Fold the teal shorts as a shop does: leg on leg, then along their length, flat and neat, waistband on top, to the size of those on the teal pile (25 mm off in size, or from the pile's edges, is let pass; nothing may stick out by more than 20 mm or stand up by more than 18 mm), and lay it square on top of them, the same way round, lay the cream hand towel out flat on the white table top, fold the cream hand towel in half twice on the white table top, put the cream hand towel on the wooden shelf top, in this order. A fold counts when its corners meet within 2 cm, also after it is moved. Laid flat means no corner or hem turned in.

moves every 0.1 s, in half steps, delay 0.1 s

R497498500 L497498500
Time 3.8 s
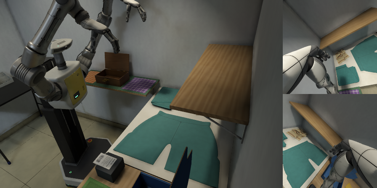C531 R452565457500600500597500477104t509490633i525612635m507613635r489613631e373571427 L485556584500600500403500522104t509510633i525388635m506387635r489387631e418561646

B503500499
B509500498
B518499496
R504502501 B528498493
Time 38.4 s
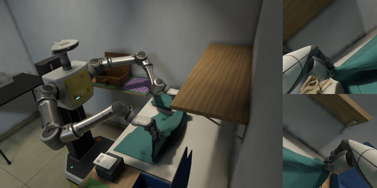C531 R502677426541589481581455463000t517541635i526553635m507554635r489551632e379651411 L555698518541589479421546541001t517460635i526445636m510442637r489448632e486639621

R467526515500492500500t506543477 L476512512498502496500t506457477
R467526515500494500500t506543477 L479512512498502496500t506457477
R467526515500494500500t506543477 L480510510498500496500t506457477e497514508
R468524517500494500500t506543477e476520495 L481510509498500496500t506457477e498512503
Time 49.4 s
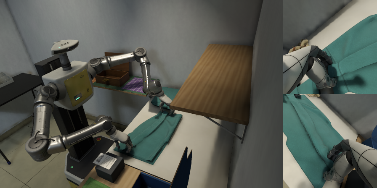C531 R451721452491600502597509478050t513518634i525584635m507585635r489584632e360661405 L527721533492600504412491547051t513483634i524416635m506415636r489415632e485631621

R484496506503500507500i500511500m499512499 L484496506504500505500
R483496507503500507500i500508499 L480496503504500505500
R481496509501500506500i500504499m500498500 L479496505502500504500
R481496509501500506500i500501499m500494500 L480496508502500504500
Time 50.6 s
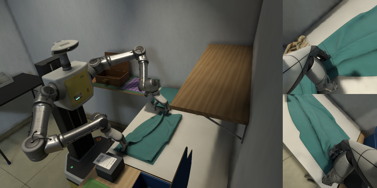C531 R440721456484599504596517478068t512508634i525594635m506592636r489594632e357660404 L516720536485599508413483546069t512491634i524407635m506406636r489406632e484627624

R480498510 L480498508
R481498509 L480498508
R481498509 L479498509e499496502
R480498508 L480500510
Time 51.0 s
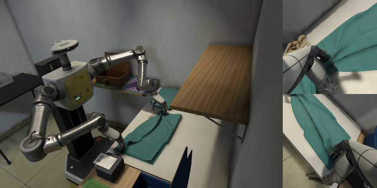C531 R436721458484599504596517478069t512508634i525594635m506593636r489594632e355659403 L512720538485599508413483546069t512491634i524407635m506406636r489406632e484628627

R480498508 L481498509
R481500509 L480500510
R483500510 L480498510
R481498509 L480500510
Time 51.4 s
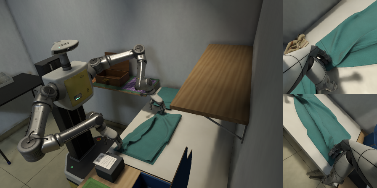C531 R432721460484599504596517478069t512508634i525594635m506593636r489594632e353659403 L508720540485599508413483546069t512491634i524407635m506406636r489406632e483627629

R481498509 L482498512
R481498509 L480498510
R484498508 L483498510
R486498505 L484500508
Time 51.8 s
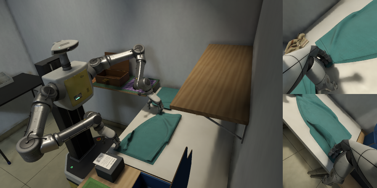C531 R428721462484599504596517478069t512508634i525594635m506593636r489594632e351659403 L504720542485599508413483546069t512491634i524407635m506406636r489406632e482627631

R489498505 L488500506
R492498504 L492498504
hold
hold
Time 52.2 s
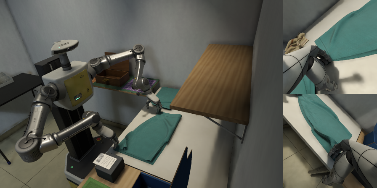C531 R426720463484599504596517478069t512508634i525594635m506593636r489594632e350659403 L502720543485599508413483546069t512491634i524407635m506406636r489406632e482627632

hold
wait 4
R499492502 L497494500
R499484502500502497500 L497490500498500499500
R500476500498506496500 L498484499498500496500
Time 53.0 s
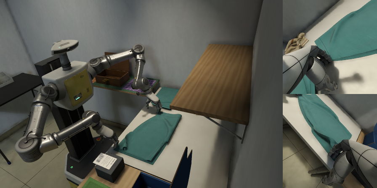C531 R426720463484599504596517478069t512508634i525594635m506593636r489594632e350659403 L502719543485599508413483546069t512491634i524407635m506406636r489406632e481627632

R502472497498506496500 L497478498498500496500
R505474496498506496500 L498474496498500496500e501486498
R508480496501506496500 L497472493496500495500e501486496
R515486493501506496500 L500472490497500493500
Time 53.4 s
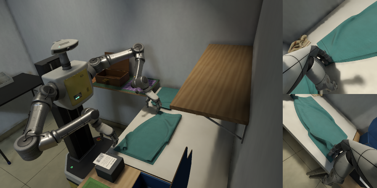C531 R428714462487599504595514473069t512508634i525594635m506593636r489594632e351656402 L502715542488599506412486546069t512491634i524407635m506406636r489406632e481625634

R519492491498506496500 L500474490497500493500
R525492489498506496500 L502472487496500492500
R528492488498506496500 L503474485496500492500
R533492485 L504474484496500495500
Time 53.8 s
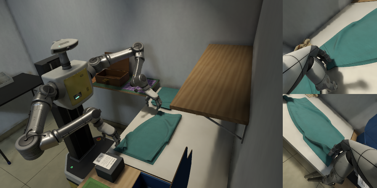C531 R433713460490599504594511469069t512508634i525594635m506593636r489594632e353655403 L502709540493600504412492546069t512491634i524407635m506406636r489406632e481623633

R538494485500504497500 L504474481496500495500
R538496485500502497500 L506476482496500492500
R535498486 L504480484496500492500
R528498488 L504484488
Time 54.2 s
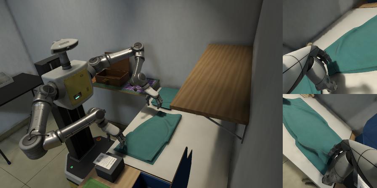C531 R441712456491600503594509467069t512508634i525594635m506593636r489594632e357655403 L504704535498600501412498547069t512491634i524407635m506406636r489406632e481622632

R520498492498502499500 L501490491500500497500
L501494496500500497500
R501498498
hold
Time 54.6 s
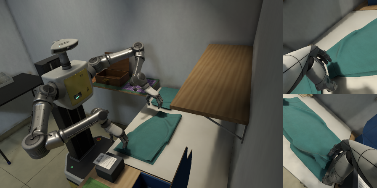C531 R445712455492600503594509466069t512508634i525594635m506593636r489594632e359655404 L505703534500600500412500547069t512491634i524407635m506406636r489406632e482622631

hold
R502498501500498497500i500498500m500498500r500499500
R506500502499496494500t501503500i500495500m500495500r500495500
R510502503499496494500t501506500i500492500m500491500r500492500
R515504503497494493500t502509500i500490500m500490500r500489500
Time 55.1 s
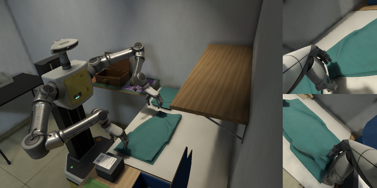C531 R446712455494600502594507468065t512510634i525590635m506590636r489591632e359656404 L505703534500600500412500547069t512491634i524407635m506406636r489406632e482622631

R518506503496494492500t502510500i500489500m500489500r500489500
R518508503499494492500t502510500i500490500m500494500r500493500
R514512501499496494500t501509500i500495500m500494500r500495500 L497498500
R510514500498496496500t501503500i500497500r500496500
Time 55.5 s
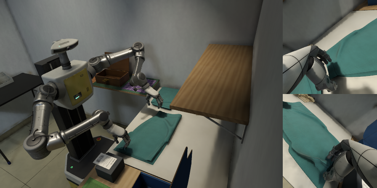C531 R450714455499600501596501472041t514521634i525578636m506579636r489580632e360657405 L505703534500600500412500547069t512491634i524407635m506406636r489406632e482622631

R506514499t501503500
R503516500t500505499i500495499m500497499
R500518500t500501500i500499500m500500499
R500516500t500501500
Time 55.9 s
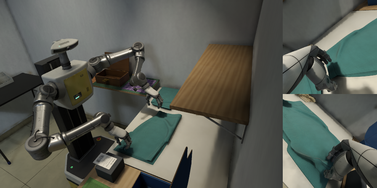C531 R452718455500600500596500473032t515527634i525574635m506575635r489576632e360659405 L505703534500600500412500547069t512491634i524407635m506406636r489406632e482622631

R500512500t500499500m500501500
R500508500i500501500
hold
hold
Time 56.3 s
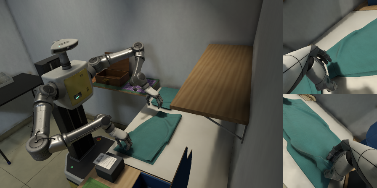C531 R452720455500600500596500473033t515526634i525575635m506576635r489576632e360661406 L505703534500600500412500547069t512491634i524407635m506406636r489406632e482622631

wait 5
Rt500501500i500499500m500499500r500498500
Rt501504500i500495500m500496500r500494500
hold
Rt501504500i500495500m500496500r500494500
Rt501503500i500495500m500496500r500494500
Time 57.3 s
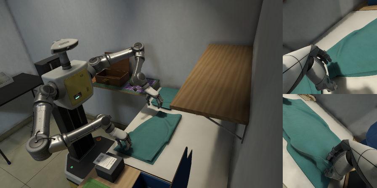C531 R452720455500600500596500473026t515529634i525571635m506572635r489571632e360661406 L505703534500600500412500547069t512491634i524407635m506406636r489406632e482622631

Rt500503500i500495500m500496500r500494500
Rt500503500i500495500m500496500r500494500
Rt500503500i500495500m500496500r500494500
Rt501503500i500495500m500496500r500494500
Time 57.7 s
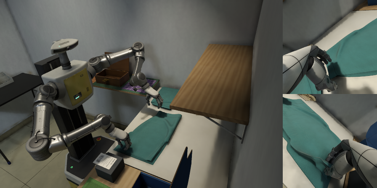C531 R452720455500600500596500473017t516533634i525565635m506568635r489563632e360661406 L505703534500600500412500547069t512491634i524407635m506406636r489406632e482622631

Rt501504500i500495500m500496500r500494500
Ri500495500m500496500r500494500
Rt501504500i500494500m500496500r500494500
Rt501504500i500494499m500496500r500494499
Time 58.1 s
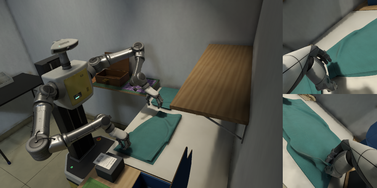C531 R452720455500600500596500473009t516536634i525560636m506563635r489556632e360661406 L505703534500600500412500547069t512491634i524407635m506406636r489406632e482622631

Rt501504500i500493499m500495500
Rt501504500i500494499m500495500
Rt501505500m500495500
Rt501506500m500495500
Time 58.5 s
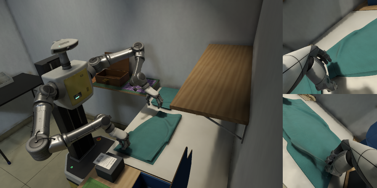C531 R452720455500600500596500473000t517539635i526554636m506557635r489551631e360661406 L505703534500600500412500547069t512491634i524407635m506406636r489406632e482622631

Rt501507500m500495500
Rt501509498i498494498m500497499
Rt503526490i495486494m500492496
Rt505540480i493478489m499488493
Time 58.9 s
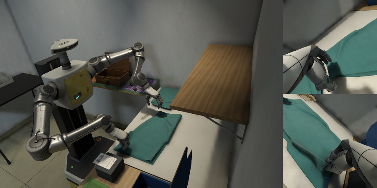C531 R452720455500600500596500473000t517540636i526554636m506555636r489551631e360661406 L505703534500600500412500547069t512491634i524407635m506406636r489406632e482622631

Rt506544476i493475487m499486492
Rt506543477
Rt506542477
Rt506541477
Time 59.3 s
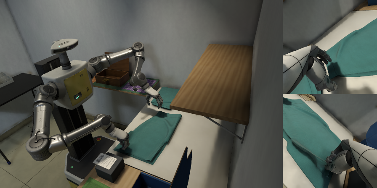C531 R452720455500600500596500473000t517543635i526554636m502553635r489550631e360661406 L505703534500600500412500547069t512491634i524407635m506406636r489406632e482622631

Rt506541477
Rt506541477m503489494r500502501
R497498500501500498500t506541477
R496494502499500494500t506541478
R493492503499500492500t506541478
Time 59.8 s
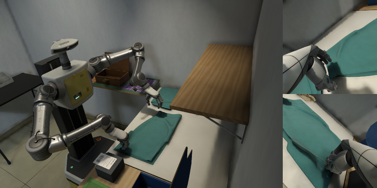C531 R452720455501600500596499473000t517543635i526554636m504553635r489550631e360661406 L505703534500600500412500547069t512491634i524407635m506406636r489406632e482622631

R488490503497498488500t506541477
R483488503494498484500t506541477
R479488502494496481500t506540477
R476490502494496478500t506541477
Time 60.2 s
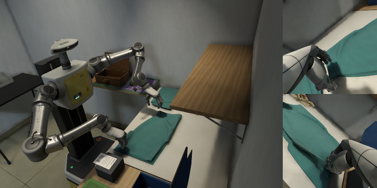C531 R450718455511599497596489474000t517543635i526554636m504553635r489551631e356661405 L505703534500600500412500547069t512491634i524407635m506406636r489406632e482622631

R475496504493494475500t506541477
R472500505495494476500t506540477
R469504505495492476500t506540477
R469506505495492476500t506541477e439528503
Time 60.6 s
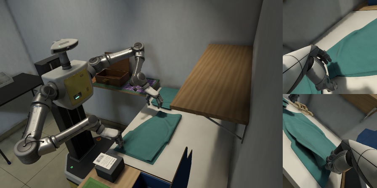C531 R445717456528596494594472479000t517543635i526554636m504553635r489551631e346663403 L505703534500600500412500547069t512491634i524407635m506406636r489406632e482622631

R474508506496492478500t506540477e429558516
R479508509497492480500t506540477e414610541
R480512508497494483500t506540477e405642567
R480514500499496484500t506540477e408636579
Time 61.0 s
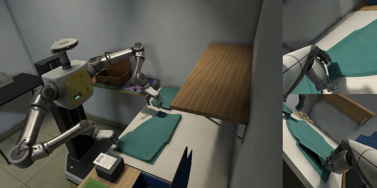C531 R441719457542590493589457486000t517544635i526554636m504553635r489551631e331676407 L505703534500600500412500547069t512491634i524407635m506406636r489406632e482622631

R484514496499498487500t506540477e431596569
R488512496497500490500t506540477e456554544
Rt506540477e479524522
R497502500500500497500t506540477
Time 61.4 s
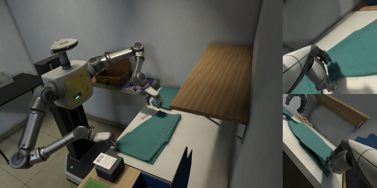C531 R438722457549587493586450488000t517544635i526554636m504553635r489551631e315696420 L505703534500600500412500547069t512491634i524407635m506406636r489406632e482622631

Rt506540478
Rt506540478
Rt506540477
Rt505540478i492476487
Rt503527486i495486493m502497496r500505501
Rt499501497i499508501m501512501r500517501
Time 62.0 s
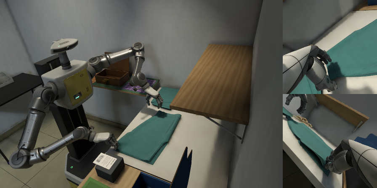C531 R438722456550586493586450488000t517544635i526554636m504553635r489551631e314697421 L505703534500600500412500547069t512491634i524407635m506406636r489406632e482622630

Rt497481500i500516500m502523501r500529502
Rt496476501i500520500m501520501r500521500
Rt496476501i500521498m501517499
Rt498491500i500510499m500507500r500503498
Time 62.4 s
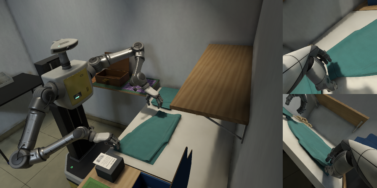C531 R438722456550586493586450488023t515531634i525569636m506572636r489576633e314697421 L505703534500600500412500547069t512491634i524407635m506406636r489406632e482622630

Rt499494500m500503500r500502499
Ri500498500
Rt499495501
Rt499494501
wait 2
Rt499493501
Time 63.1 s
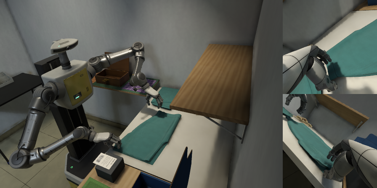C531 R438721456550586493586450488038t514525634i525578635m506579635r489579631e314697421 L505703534500600500412500547069t512491634i524407635m506406636r489406632e482622630

R496500502
R493500503e496506505
R490500503t499493501e491512509
R489498502t499492501e489514512
R489498502e489512512
